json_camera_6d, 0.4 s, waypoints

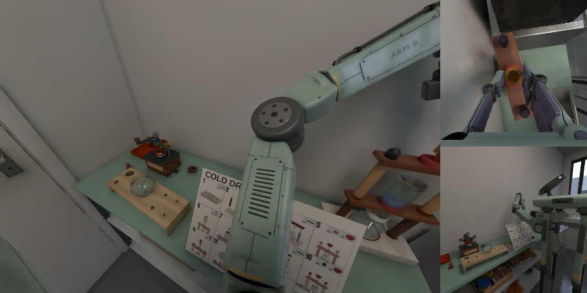R 503 -15 315, 34 88 32, -58 47 -67, 30. Base. Camera 1348, 0 -82 -57
{"arm": {"position": [0.503, -0.015, 0.315], "rotation": [0.739, -0.045, -0.673, -0.580, 0.467, -0.668], "gripper": 0.030}, "base": [0.000, 0.000, 0.000]}

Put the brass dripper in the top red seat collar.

{"arm": {"position": [0.504, 0.000, 0.325], "rotation": [0.738, -0.045, -0.674, -0.581, 0.465, -0.668], "gripper": 0.017}, "base": [0.000, 0.000, 0.000]}
